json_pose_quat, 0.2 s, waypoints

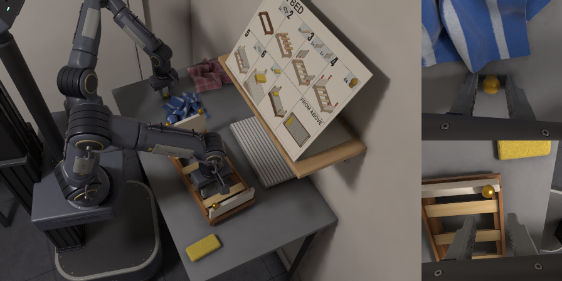R 446 -286 952, 0 0 -100, -95 -31 0, 38. L 370 296 778, 0 0 -100, -94 -34 0, 33. Base. Camera 320 -866 2019, 12 58 -81, 98 -20 1
{"right": {"position": [0.446, -0.286, 0.952], "rotation": [0.001, -0.809, 0.588, -0.001], "gripper": 0.038}, "left": {"position": [0.370, 0.296, 0.778], "rotation": [0.001, 0.818, -0.575, 0.001], "gripper": 0.033}, "base": [0.000, 0.000, 0.000]}

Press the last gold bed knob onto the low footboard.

{"right": {"position": [0.446, -0.286, 0.953], "rotation": [0.001, -0.810, 0.586, -0.001]}, "left": {"position": [0.371, 0.296, 0.779], "rotation": [0.000, 0.820, -0.572, 0.000], "gripper": 0.002}}
